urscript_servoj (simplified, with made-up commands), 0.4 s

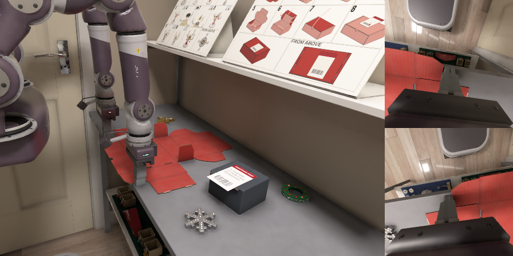R joints -4 28 40 107 0 6 3, 359 -169 12, 0 0 -100, -1 100 0, 0. L joints 0 30 35 111 -2 4 1, 350 190 12, -1 0 -100, 0 100 0, 0. Torso joints 658. Base. Camera 138 -812 454, 48 80 -37, 87 -49 7
right: servoj([-0.0661, 0.4825, 0.6915, 1.8591, -0.0017, 0.1039, 0.0597])
right: rq_move(255)
left: servoj([0.0007, 0.5212, 0.6174, 1.9386, -0.0285, 0.0701, 0.0243])
left: rq_move(255)
set_torso([0.658])
set_base([0.000, 0.000, 0.0000])

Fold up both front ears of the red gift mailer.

right: servoj([-0.0716, 0.4827, 0.6946, 1.8611, 0.0019, 0.0976, 0.0624])
left: servoj([-0.0109, 0.5209, 0.6209, 1.9413, -0.0256, 0.0641, 0.0334])
left: rq_move(241)
set_base([0.000, 0.000, -0.0001])
